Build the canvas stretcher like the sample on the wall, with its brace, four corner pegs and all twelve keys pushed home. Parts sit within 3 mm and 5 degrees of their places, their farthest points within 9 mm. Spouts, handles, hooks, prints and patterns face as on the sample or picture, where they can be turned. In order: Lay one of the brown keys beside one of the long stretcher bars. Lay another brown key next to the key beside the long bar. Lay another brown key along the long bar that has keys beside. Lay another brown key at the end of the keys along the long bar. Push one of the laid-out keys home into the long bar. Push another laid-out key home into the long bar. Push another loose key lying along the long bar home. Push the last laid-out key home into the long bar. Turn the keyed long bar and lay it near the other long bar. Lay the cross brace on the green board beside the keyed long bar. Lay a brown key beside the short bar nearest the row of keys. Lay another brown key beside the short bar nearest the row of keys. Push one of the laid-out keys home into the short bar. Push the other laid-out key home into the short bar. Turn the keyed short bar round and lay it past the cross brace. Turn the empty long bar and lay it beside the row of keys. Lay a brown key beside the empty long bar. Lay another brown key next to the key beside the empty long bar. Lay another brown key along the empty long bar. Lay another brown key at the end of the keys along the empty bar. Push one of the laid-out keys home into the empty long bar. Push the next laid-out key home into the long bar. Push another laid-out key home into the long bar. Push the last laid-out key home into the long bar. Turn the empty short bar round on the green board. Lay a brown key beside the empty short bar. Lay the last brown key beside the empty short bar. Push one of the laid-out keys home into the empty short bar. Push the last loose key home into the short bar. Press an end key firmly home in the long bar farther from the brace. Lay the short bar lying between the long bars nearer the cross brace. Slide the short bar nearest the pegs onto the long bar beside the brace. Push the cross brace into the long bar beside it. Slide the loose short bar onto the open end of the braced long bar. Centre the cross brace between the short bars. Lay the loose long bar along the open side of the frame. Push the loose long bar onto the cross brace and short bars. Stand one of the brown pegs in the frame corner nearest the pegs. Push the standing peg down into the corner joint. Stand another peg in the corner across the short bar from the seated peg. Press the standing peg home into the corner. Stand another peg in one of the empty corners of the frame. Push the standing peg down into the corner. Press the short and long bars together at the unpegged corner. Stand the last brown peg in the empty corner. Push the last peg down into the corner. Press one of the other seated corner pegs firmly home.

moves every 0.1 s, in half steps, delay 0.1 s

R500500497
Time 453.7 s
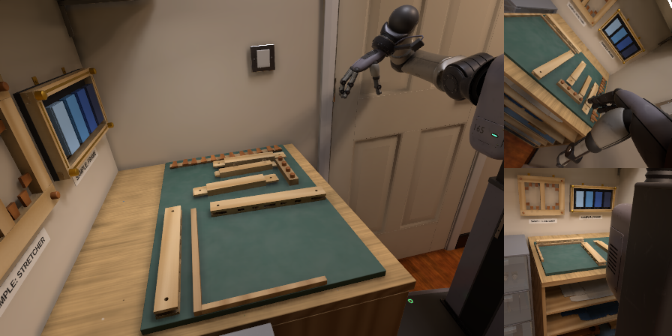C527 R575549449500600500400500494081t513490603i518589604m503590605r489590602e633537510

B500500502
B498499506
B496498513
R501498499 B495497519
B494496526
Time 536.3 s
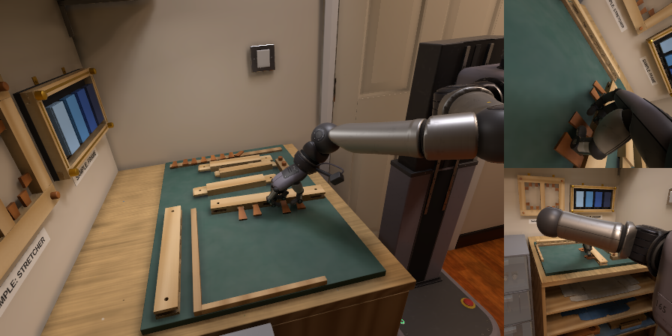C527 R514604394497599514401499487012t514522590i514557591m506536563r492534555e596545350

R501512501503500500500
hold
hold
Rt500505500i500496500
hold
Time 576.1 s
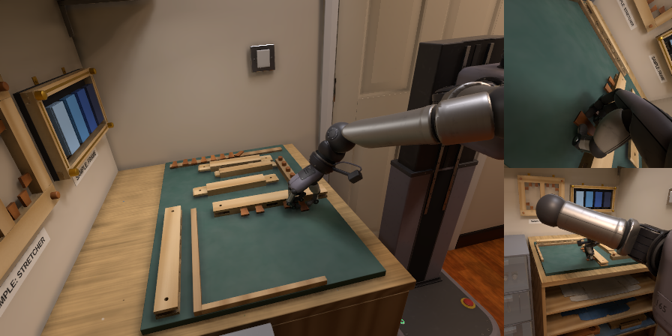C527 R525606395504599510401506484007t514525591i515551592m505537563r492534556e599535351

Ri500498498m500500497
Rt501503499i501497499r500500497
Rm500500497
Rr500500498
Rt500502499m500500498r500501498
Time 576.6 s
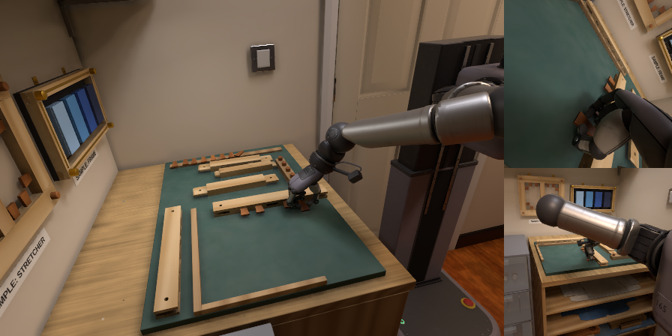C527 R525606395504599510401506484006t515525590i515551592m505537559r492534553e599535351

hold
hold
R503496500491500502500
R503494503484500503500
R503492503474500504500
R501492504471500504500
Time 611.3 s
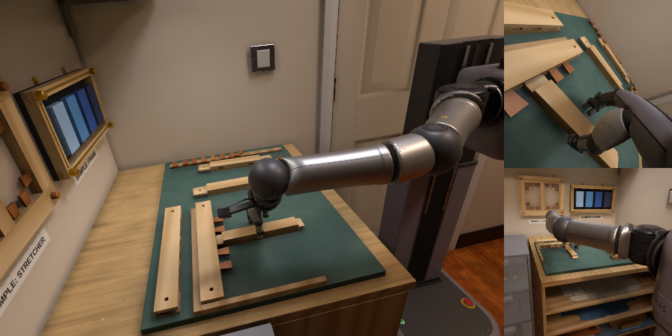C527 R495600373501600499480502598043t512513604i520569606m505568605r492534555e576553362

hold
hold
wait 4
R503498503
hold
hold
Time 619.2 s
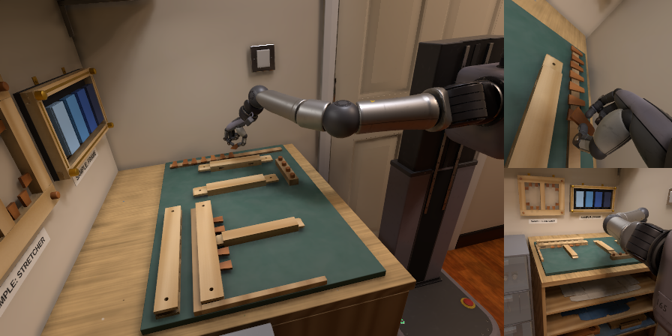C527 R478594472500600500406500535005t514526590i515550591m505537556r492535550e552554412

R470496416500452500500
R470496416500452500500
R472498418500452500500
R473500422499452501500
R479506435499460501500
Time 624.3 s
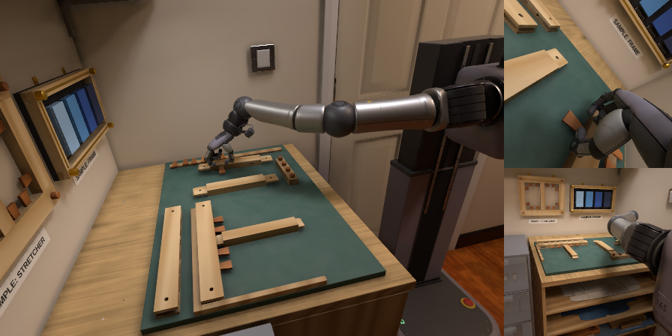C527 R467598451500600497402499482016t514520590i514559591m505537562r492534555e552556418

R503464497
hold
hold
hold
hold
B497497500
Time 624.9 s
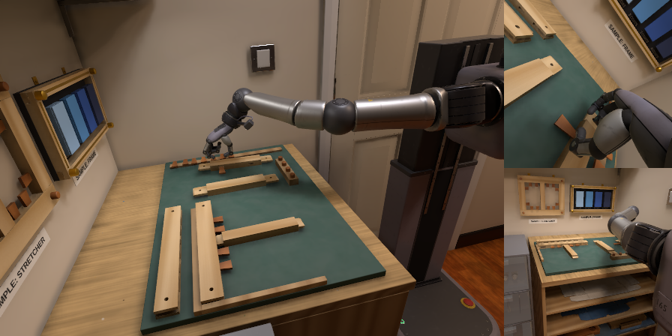C527 R467594451500600497402499482016t514520590i514559591m505537562r492534555e552555419

B489490500
B479480500
B468471499
B461465499
B458462499
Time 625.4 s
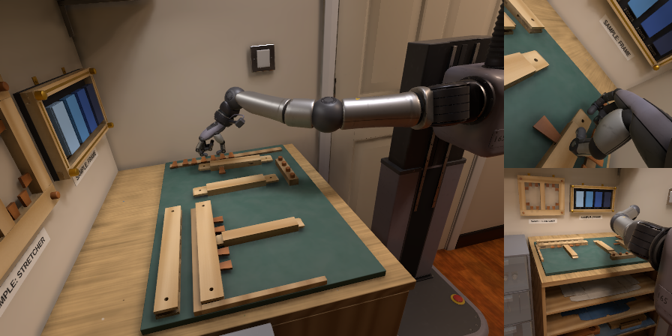C527 R456594459500600498402499483016t514520590i514559591m505537562r492534555e537555429

B459463499
B463467499
B470473500
B480482500
B492492500
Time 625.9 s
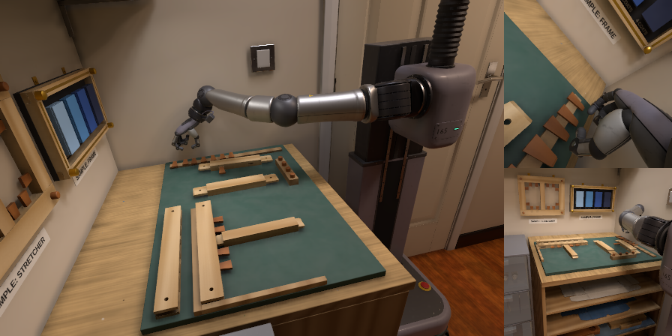C527 R435594476500600497402500483016t514520590i514559591m505537562r492534555e520555442

hold
hold
hold
hold
hold
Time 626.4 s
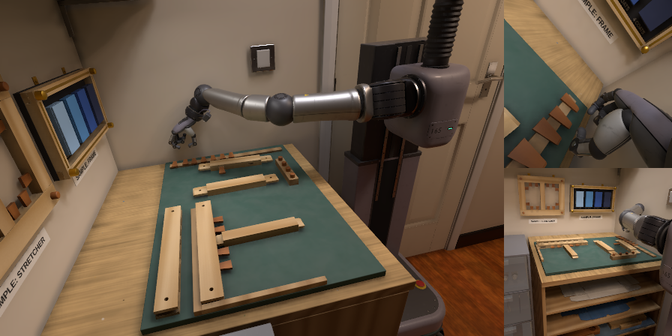C527 R433593476500600497402499483016t514520590i514559591m505537562r492534555e517555444

hold
hold
hold
hold
R521498500t500502500i500498500
R547496501501502501500r500500499
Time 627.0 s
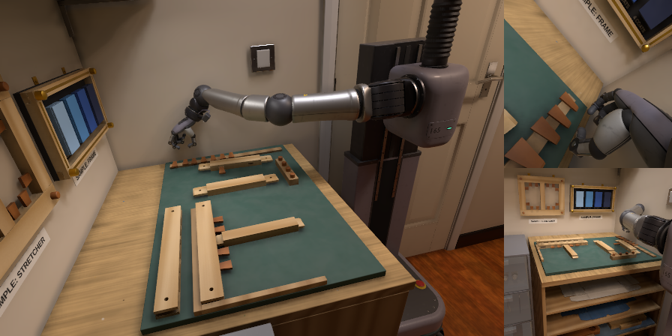C527 R433594477500600497402499483016t514520590i514559591m505537562r492534555e517555443

R579496498503504500500r499500500
R608498500503506500500t500502500i500498500r500500499
R626500499503506497500t500501500i500499500r500500501
R633502501503506497500i500498499r501500500
R633502501503506497500i500501500r500500501
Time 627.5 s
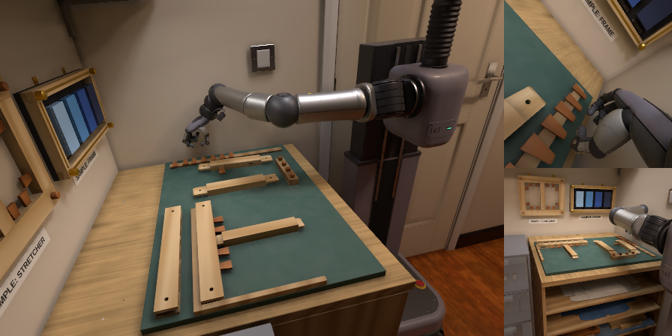C527 R450593477499600499401498486012t514522590i514556591m505537562r492534555e519549424

R625504501503506497500i500501500
R602512499
R575524500
R545534499
R524538500
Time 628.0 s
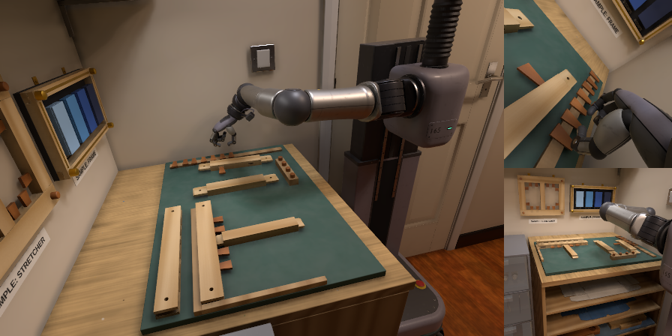C527 R471596478499600500401499489012t514522590i514557591m505537562r492534556e522545415

R511526501
R506514500
R503504500500502500500
hold
hold
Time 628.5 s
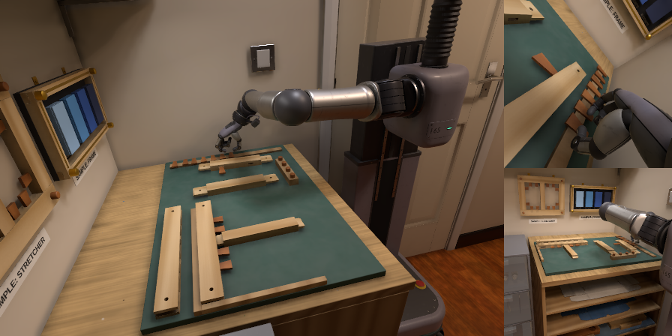C527 R473601478500600500401500489012t514522590i514557591m505537562r492534556e522546415

hold
R506508497
R509516495
R509522495
R506520495
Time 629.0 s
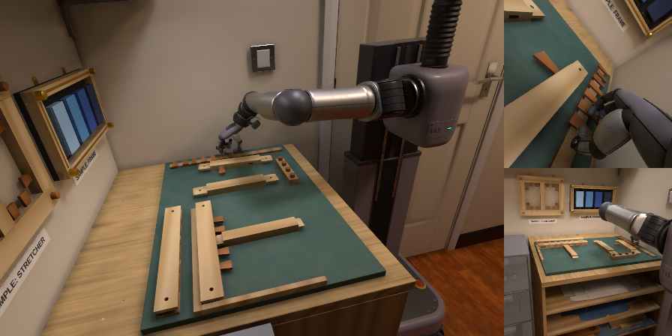C527 R473603477500600500401500490012t514522590i514557591m505537562r492534556e522546415

R503514497
hold
hold
Rt500504500i500497501
Rt500505500i500496501
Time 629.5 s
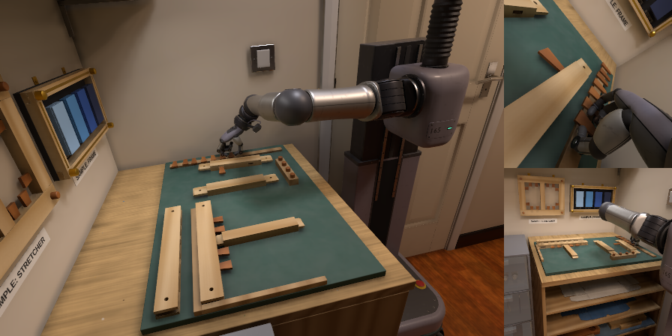C527 R474605477500600500401500490011t514523590i514556591m505537562r492534556e522546415

Ri500496501
Ri500495500
Rt500497500i500499500
Rt500499499i500498498m500500499r500500499
Rt500501499m500500497r500500497
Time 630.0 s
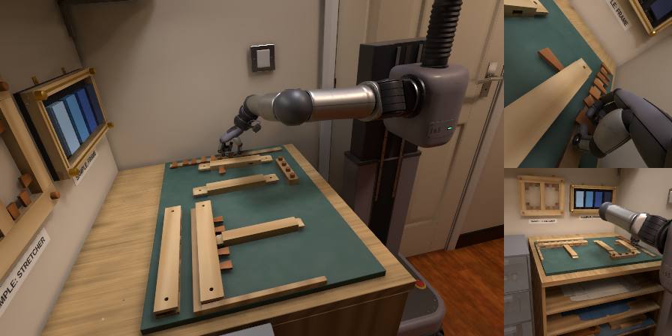C527 R473605477500600500401500490007t514525590i515552591m505537562r492534556e522546415

Ri500497499
Rm500500497
Rm500500497r500500498
Rt501502500r500500498
Rt501503500m500500498r500500498
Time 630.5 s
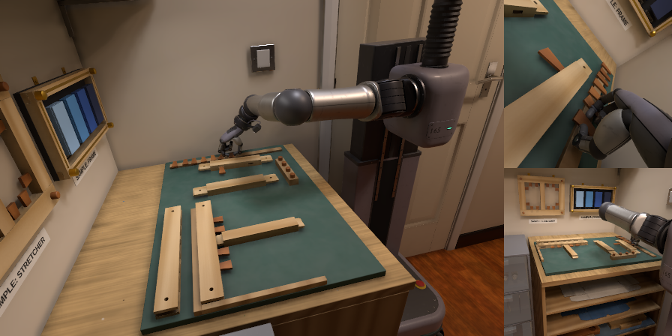C527 R473605477500600500401500490006t514525590i515551591m505537557r492534552e522546415

Ri500498500r500501498
R501488499
R501464499
R512444484
R532434455500498500500t500503499i500497499e527470452
R553444422
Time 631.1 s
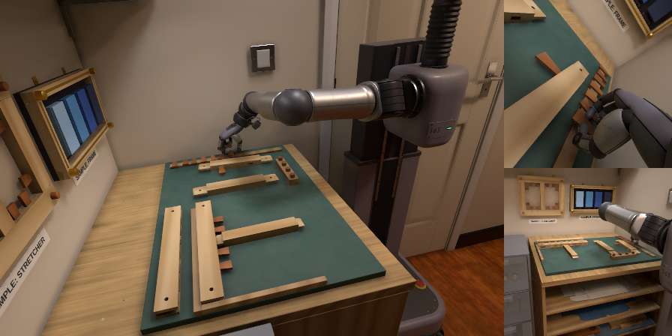C527 R474599476500600500401500490005t515526590i515551592m505537556r492535550e524544412

R569464397500496500500
R575484389500496500500
R575500392
R562516414499496499500
R544534441
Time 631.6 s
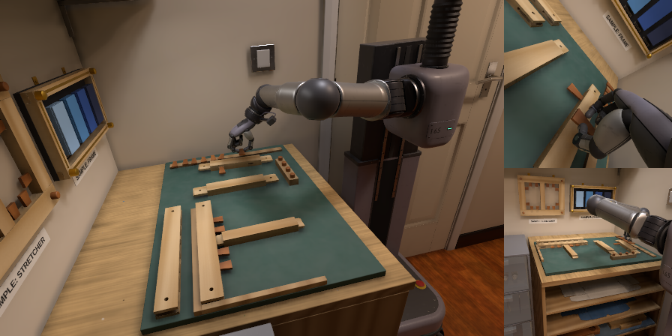C527 R486594458499600500401499488005t515526591i515551592m505537556r492535550e535537396

R524548467
R511552485
R505544493500500500500
hold
hold
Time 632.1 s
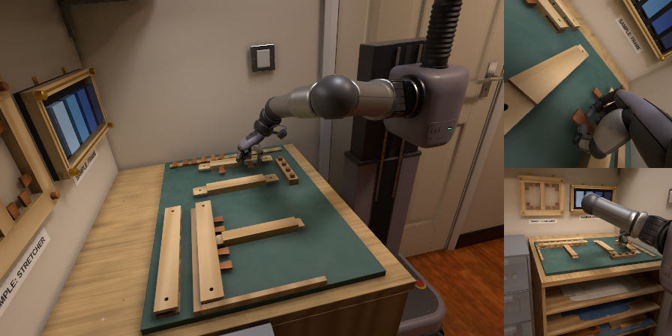C527 R491603450500600500401500486005t515526591i515551592m505537556r492535550e540536392

R503502500
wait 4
R501498501
hold
R501500501
hold
hold
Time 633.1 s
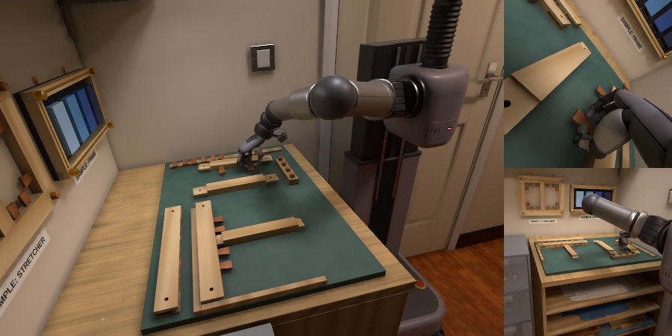C527 R491604451500600500401500487005t515526591i515551592m505537556r492535550e539536392

hold
R505498506496500501500
R508498512493500504500
R508498515493500504500
R503498516
R501498516
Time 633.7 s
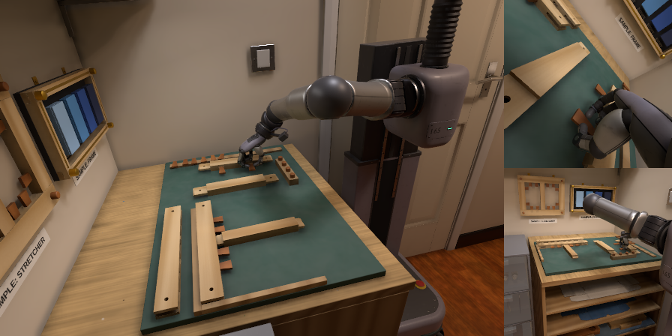C527 R492604452499600497401498487005t515526591i515551592m505537556r492535550e538536394

R501498513
R501498510
hold
hold
hold
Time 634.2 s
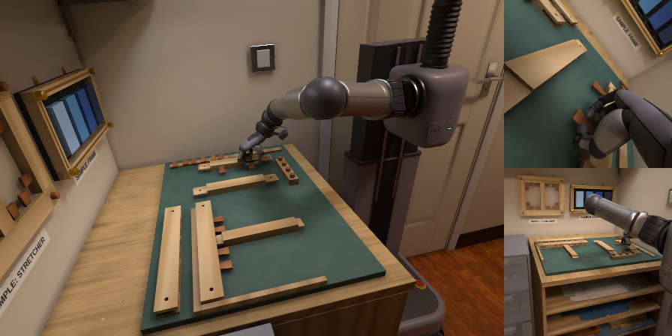C527 R492604454498600496401498487005t515526591i515551592m505537556r492535550e536537396

hold
Rt500501500i500499500
Rt500499500i500501500
Rt500497500i500502500
Rt500496500i500504500
Rt499494501i499507500m500500503r500499502
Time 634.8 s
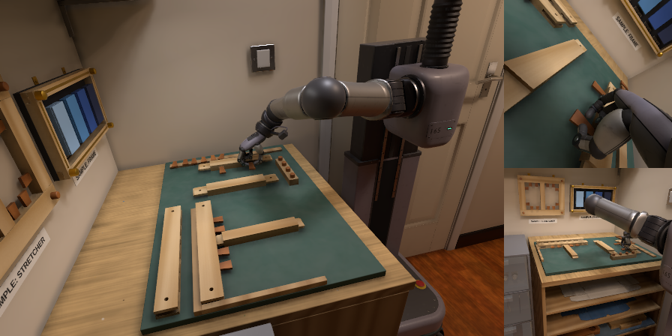C527 R492604454498600496401498487009t514524591i515553592m505537556r492535550e536537396

Rt499496500m500500504r500499504
Rm500500505r500499504
Rr500500503
Rm500500502r500500502
Rm500500501
R503490500m500500501
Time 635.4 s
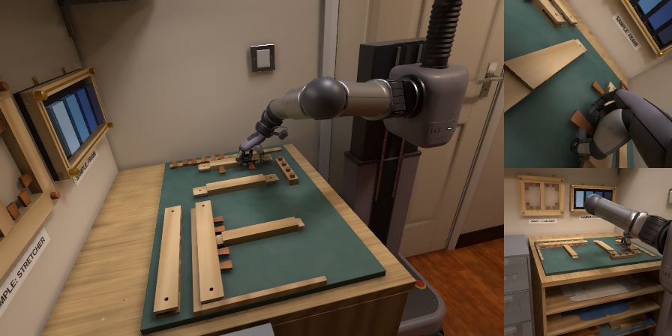C527 R492604454498600496401498487015t513520591i514559592m505537561r492534555e536537396

R503480500
R503470500
R501462499
R501462499
R501464499
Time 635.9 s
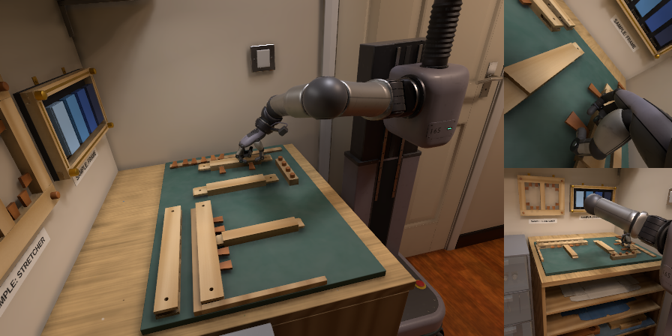C527 R492599454498600496401498487015t513520591i514559592m505537562r492534555e537536394

R503476500
hold
R503494500
hold
hold
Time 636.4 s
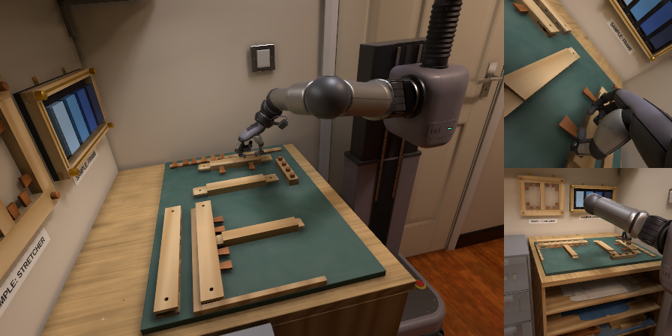C527 R492596454498600496401498487015t513520591i514559592m505537562r492534555e537536394

Ri500501500
Rt501496504i499507503m500501504r500500501
Rt501482511i499523506m499510521r499502513
Rt500466509i502540502m498539534r498521536
Rt499457496i504539495m498566524r497553539
Rt498466488i503525492m499563506r499574516
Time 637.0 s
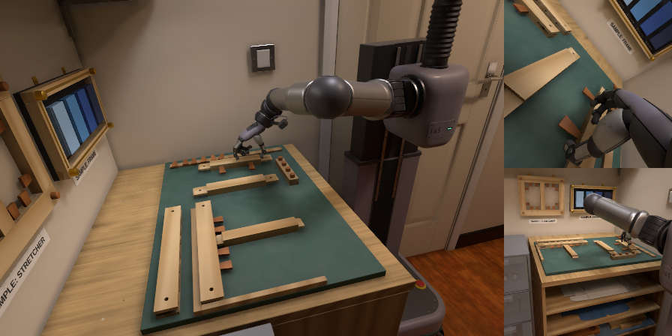C527 R492596454498600496401498487066t514495602i514591598m504558593r490542582e537536394

Ri503513494
hold
Rr500509495
R500498500500502500500t500502502i500497503m500496503r500497504
R492496500500516500500t500509508i500488509m500488509r500489509
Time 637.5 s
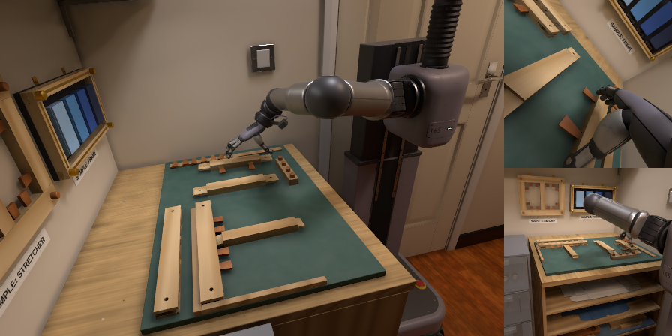C527 R492596454498600496401498487081t512469589i518610590m503610591r490610588e537536394

R482496500500534500500t500511509i500488509m500488509r500488509
R469496501500560500500t500510507i500487509m500488508r500489507
R457496501501580499500i500494503m500495503
R450496502503594500500t500505502i500495502m500496502r500496502
R446494500503600500500t500505502i500498501m500498501
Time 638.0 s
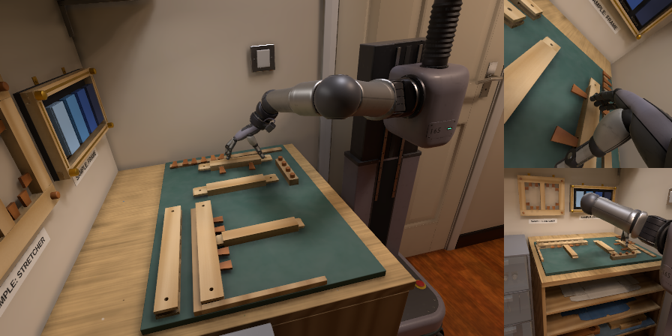C527 R485596455499600497404500527081t512482600i518594601m503595602r490595600e543535389

R445494501504600502500t500498499i500497502e519512480
R443492503506600503500t500494497i500499501e505538485
R442492501506600503500t500501500m500501500e486568494
R443494503506602503500t500505502i500498501m500499501e473582506
R453496505504600502500t500501500i500501499m500500501e458586522
